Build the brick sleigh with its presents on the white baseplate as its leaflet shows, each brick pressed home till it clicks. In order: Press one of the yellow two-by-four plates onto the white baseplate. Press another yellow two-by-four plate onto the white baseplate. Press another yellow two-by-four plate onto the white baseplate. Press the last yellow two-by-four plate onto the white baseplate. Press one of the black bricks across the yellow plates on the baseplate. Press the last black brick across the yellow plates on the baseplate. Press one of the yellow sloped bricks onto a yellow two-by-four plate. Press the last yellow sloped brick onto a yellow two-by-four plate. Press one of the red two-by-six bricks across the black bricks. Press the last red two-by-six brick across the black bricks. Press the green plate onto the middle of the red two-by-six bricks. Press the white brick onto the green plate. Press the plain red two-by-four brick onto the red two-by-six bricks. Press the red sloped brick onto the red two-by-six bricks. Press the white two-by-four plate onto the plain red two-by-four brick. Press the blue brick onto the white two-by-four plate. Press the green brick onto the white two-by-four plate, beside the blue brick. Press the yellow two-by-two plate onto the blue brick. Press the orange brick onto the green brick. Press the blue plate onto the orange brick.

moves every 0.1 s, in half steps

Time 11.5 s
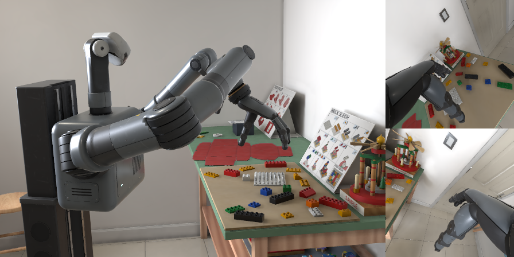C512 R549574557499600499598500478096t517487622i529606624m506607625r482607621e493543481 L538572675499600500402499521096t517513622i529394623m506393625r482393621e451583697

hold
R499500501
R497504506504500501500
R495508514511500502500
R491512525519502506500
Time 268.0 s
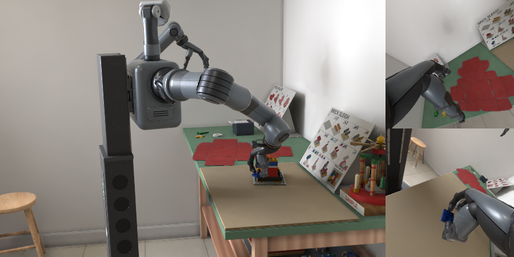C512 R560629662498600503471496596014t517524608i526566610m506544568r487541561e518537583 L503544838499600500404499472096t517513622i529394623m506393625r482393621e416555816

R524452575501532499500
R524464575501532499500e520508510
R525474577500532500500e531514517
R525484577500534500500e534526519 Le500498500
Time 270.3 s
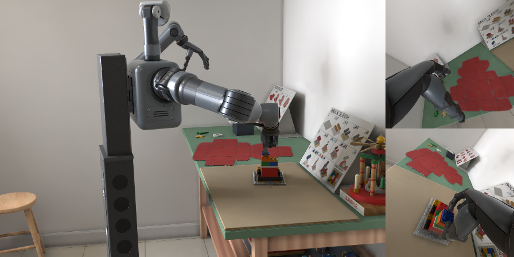C512 R573622701496600504526497597014t517524608i526566610m506544568r487541561e535554596 L504544838499600500404499472096t517513622i529394623m506393625r482393621e416555816

R501506501
R500504500
R500506500
hold
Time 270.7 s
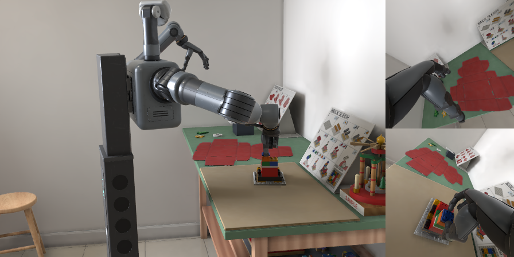C512 R573623702496600504526497597014t517524608i526566610m506544568r487541561e535555596 L503544838499600500404499472096t517513622i529394623m506393625r482393621e416555816

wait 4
R500502500t500501500i500498499
R500500500t500499500i500499500
Ri500501500
R500498500t500498500i500502500
R500496500t500497500i500503500
R500492500t500503500i500496499m500500507r500499506
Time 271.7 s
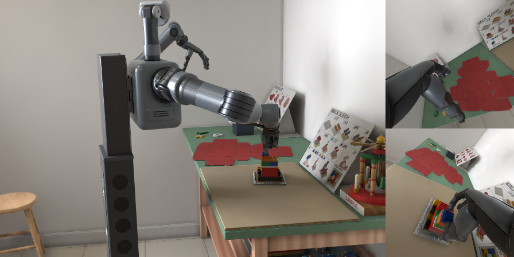C512 R573623702496600504526497597017t517522608i526567610m506544568r487541561e535555596 L503544838499600500404499472096t517513622i529394623m506393625r482393621e416555816

R499490499t500510500i500494499
R500488500t500512500
R500488500497500497500t500509500i500495500
R500492500493500496500t500496500i500499500
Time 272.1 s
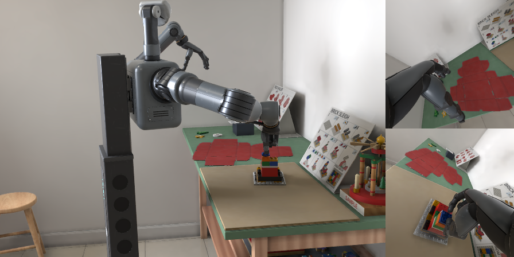C512 R573620702497600503526498597003t517533608i525561609m506544575r487540566e535554596 L503544838499600500404499472096t517513622i529394623m506393625r482393621e416555816

R499496501493500496500t500497499i500497499m500500498r500500498
R499500501496500496500t500499500i500498500m500500501r500500501
Rt500503500m500500501r500500501
R499502499t500504500
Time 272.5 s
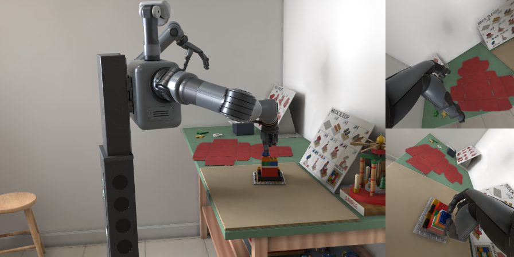C512 R573620702499600500526501597004t517531608i525558609m506544575r487540567e536554596 L503544838499600500404499472096t517513622i529394623m506393625r482393621e416555816

R500504500t500502499i500498499
R500508500t501503498i500496498m500500497r500500497
R500512500t500499500i500500501m500500499r500499500
R500516500t500502500i500499500r500500499
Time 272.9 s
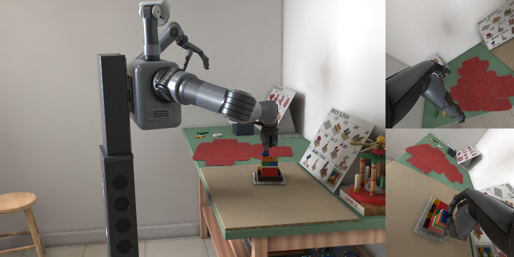C512 R573622702499600499526501597000t518534607i525556608m506544573r487540565e536555597 L503544838499600500404499472096t517513622i529394623m506393625r482393621e416555816

R500522500t499501501i500502501m500500502r500500501
R499530499i500503501
R500532497r500500501
R501538499i500504503
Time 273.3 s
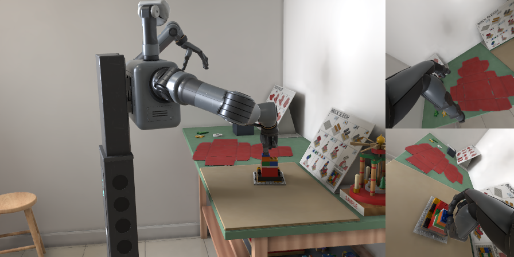C512 R573623702501600501526499597000t518535605i525556606m506544575r487540566e536556597 L503543837500600500404500472096t517513622i529394623m506393625r482393621e416555816

Rt499499502i500503503
Rt500501502i500501502m500500498r500500499
R500536497t500502502i500500502m500500497r500500497
Rm500500497
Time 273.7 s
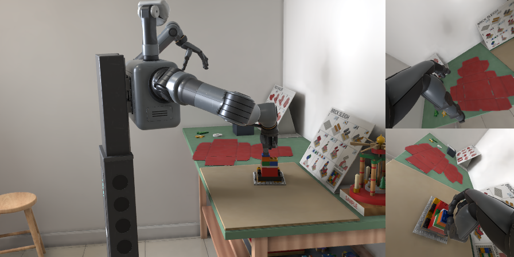C512 R573623702501600501526499597000t518534604i525555605m506544573r487540565e536556597 L503544837500600500404500472096t517513622i529394623m506393625r482393621e416555816

Rm500500497r500500497
Rm500500497r500500497
hold
Rt500502502m500500497r500500497
R500532497
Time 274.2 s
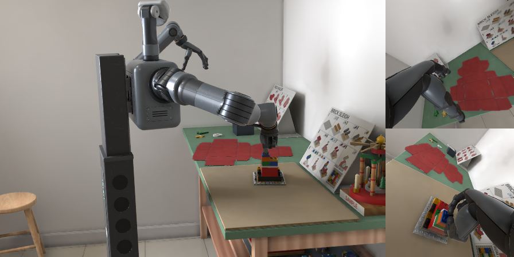C512 R573623702501600501526499597000t518534604i525555605m506544568r487540560e536556597 L502543837500600500404500472096t517513622i529394623m506393625r482393621e416555816

R500520497t499500502i500504503m500499500r500501500
R500504497t499496503i500508504m500500504r500500504
R500486497t499492504i501511504m500500506r500500506
R500472497i501510503m500500505r500500505
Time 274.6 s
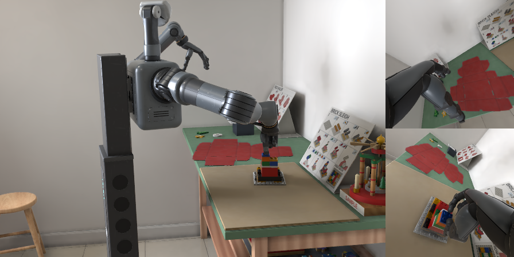C512 R573621702499600500526501597008t517529607i525563609m506544573r487540565e536555597 L504544838499600500404499472096t517513622i529394623m506393625r482393621e416555816

R499474499t500495501m500500503r500500503 L499498499
R499488499
L501500499
L503502500
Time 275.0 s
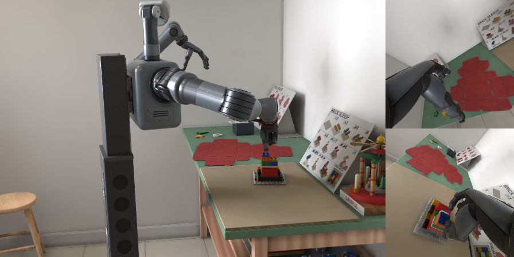C512 R573619702499600500526501597013t517526608i526567609m506544575r487540567e536553596 L504544838499600500404499472096t517513622i529394623m506393625r482393621e416555816

hold
Ri500499500
hold
R499500501 L497500500
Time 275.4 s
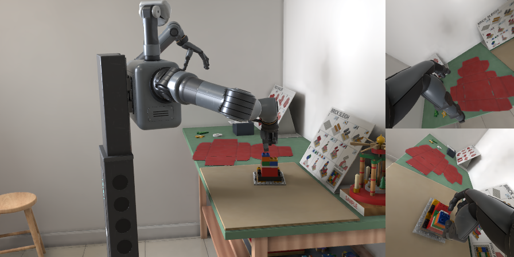C512 R573619702499600500526501597012t517526608i526566609m506544575r487540567e536553596 L504544838499600500404499472096t517513622i529394623m506393625r482393621e416555816

R500500500t500497500i500503500
R505496494500506500500t500492500i501509500
R511490485500512500500t500487503i501514503
R516484474500522500500t500484510i501516510
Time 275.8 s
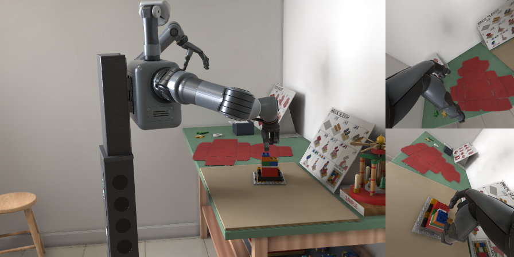C512 R574617700499600500532501595028t517516610i527577611m506544575r487540567e535553595 L503544838499600500404499472096t517513622i529394623m506393625r482393621e416555816

R521476465500530500500t500485514i501517515
R525464460500534500500t500484511i501513511
R526456459500534500500t500485505i501512505
R525454460500532500500t500485500i501510501e479458481
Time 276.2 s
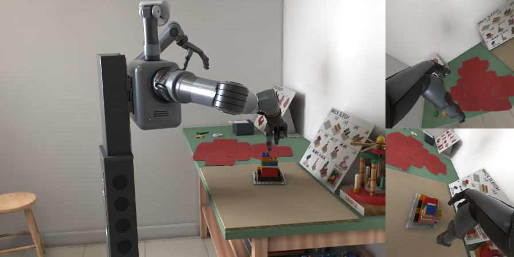C512 R580609691499600500555500584059t517495623i528598625m506544575r487540567e530547590 L503544838499600500404499472096t517513622i529394623m506393625r482393621e416555816

R524456465500530500500i501510499
R520462469500526500500
R516470476501520499500
R511480485499514499500t500499500
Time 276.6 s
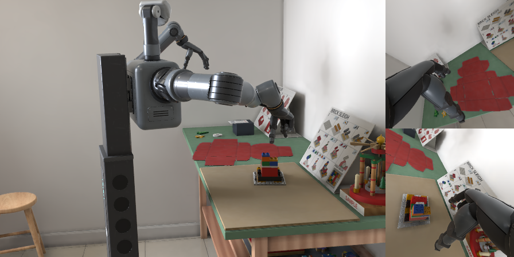C512 R584601685500600500570500572070t517487622i529604624m506544575r487540567e526539587 L503544838499600500404499472096t517513622i529394623m506393625r482393621e416555816

R507490490499508499500
R503494497
R500498500
hold
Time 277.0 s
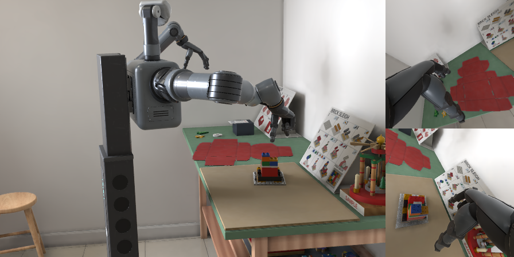C512 R585600684500600500571500571070t517487622i529604624m506544575r487540567e526539587 L503544838499600500404499472096t517513622i529394623m506393625r482393621e416555816

hold
hold
hold
hold
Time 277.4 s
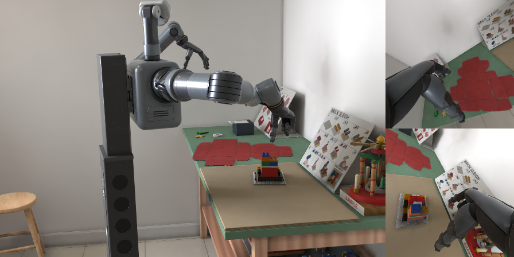C512 R584600684500600500571500571070t517487622i529604624m506544575r487540567e526539587 L503544838499600500404499472096t517513622i529394623m506393625r482393621e416555816

hold
hold
hold
hold
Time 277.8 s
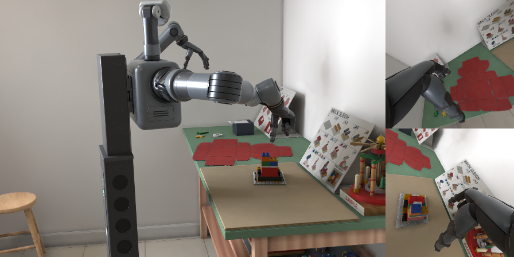C512 R584600684500600500571500571070t517487622i529604624m506544575r487540567e526539587 L503544838499600500404499472096t517513622i529394623m506393625r482393621e416555816

done
